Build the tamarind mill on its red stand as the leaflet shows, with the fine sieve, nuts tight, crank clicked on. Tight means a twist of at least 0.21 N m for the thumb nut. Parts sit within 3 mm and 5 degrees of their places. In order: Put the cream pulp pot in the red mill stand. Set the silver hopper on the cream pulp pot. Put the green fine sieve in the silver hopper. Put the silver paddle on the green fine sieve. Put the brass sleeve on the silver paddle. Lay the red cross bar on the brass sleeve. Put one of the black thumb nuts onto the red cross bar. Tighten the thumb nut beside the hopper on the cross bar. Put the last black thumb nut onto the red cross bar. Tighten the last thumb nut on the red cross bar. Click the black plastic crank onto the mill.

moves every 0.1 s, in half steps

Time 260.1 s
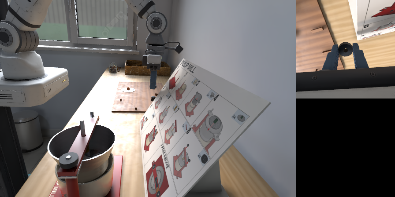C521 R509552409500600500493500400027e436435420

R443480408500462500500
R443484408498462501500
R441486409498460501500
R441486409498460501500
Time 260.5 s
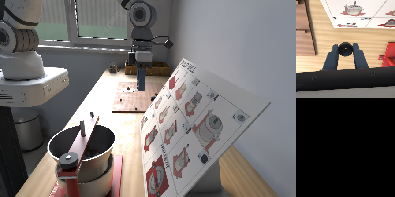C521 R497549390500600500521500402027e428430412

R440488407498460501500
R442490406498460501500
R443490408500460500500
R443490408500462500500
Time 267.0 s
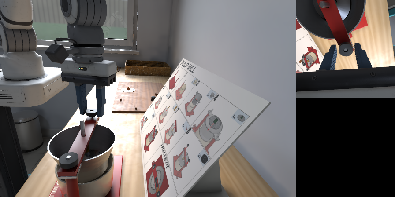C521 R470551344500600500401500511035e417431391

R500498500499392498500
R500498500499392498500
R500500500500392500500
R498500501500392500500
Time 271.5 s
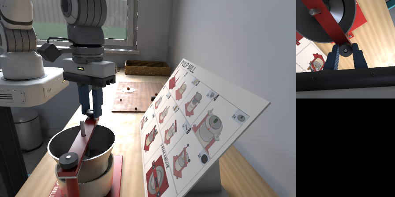C521 R470551343500600499408500540025e417431391

R501500502502610499500
R501500502502608499500
R501500502502608499500
R501500502502608499500
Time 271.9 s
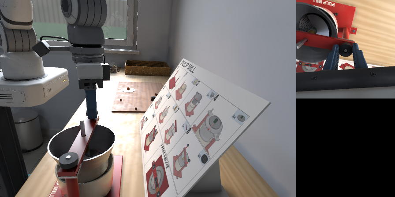C521 R470551343499600500473500596025e417431391

R501500502502608499500
R501500502500608500500
R501500502500586500500
R501500502502544499500
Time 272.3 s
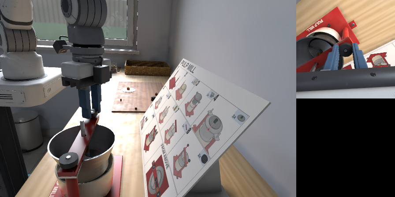C521 R470552343499600500544500590025e417431391

hold
hold
R501500502500500500510
hold
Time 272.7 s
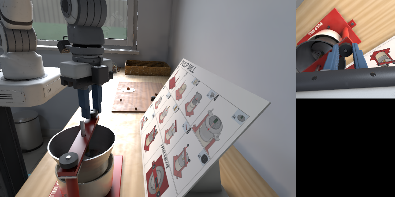C521 R470552343499600500549501587025e417431391

hold
hold
R499500498500492500500
R499500498500456500500
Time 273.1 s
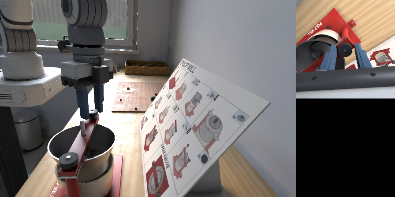C521 R470552344499600500547500588035e417431391

R500498500499416498500
R500498500499396498500
R500500500500392500500
R500500500500392500500
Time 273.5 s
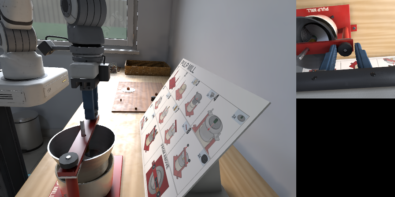C521 R470551344500600499482501598035e417431391

R500500500500392500500
R500498500500392500500
R500500500500392500500
R500500500500392500500
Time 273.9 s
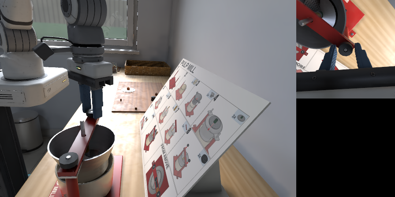C521 R470551343500600500417500556035e417431391

R500500500500392500500
R500500500500392500500
R500500500500392500500
R500500500500392500500
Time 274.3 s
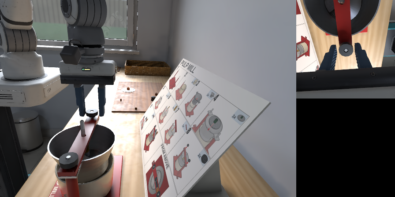C521 R470552344500600500402500482035e417431391

R500498500500394500500
R500500500500394500500
R500500500500392500500
R500500500500392500500
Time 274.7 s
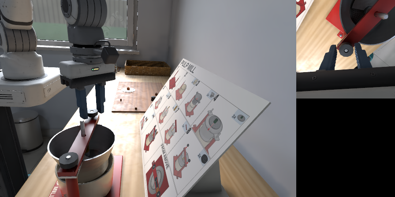C521 R470552344500600500443500418035e417431391

R500498500499392498500
R500500500499392498500
R498500501500392500500
R498500501500392500500
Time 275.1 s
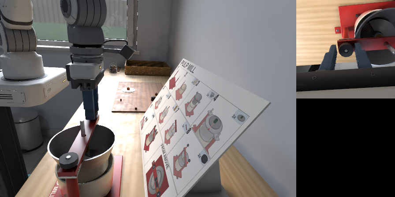C521 R470552344500600500518500402035e417431391

R500500500500392500500
R499500498499392498500
R500500500499392498500
R500498500500392500500
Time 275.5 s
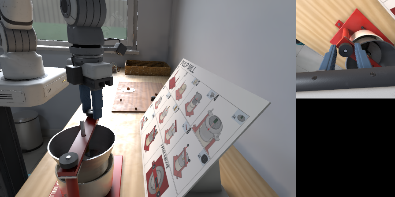C521 R470552344500600500582500443035e417431390

R500498500500392500500
R500500500499392498500
R500500500499400498500
R500500500500436500500
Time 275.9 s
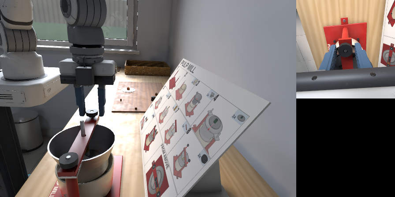C521 R470552344500600500599500516035e417431391

R500500500500476500500
R500500500500496500500
hold
R500498500500500500465
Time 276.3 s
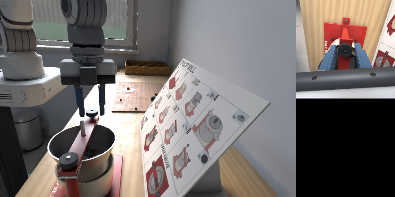C521 R470552344500600500596500527035e417431391

hold
hold
hold
hold
hold
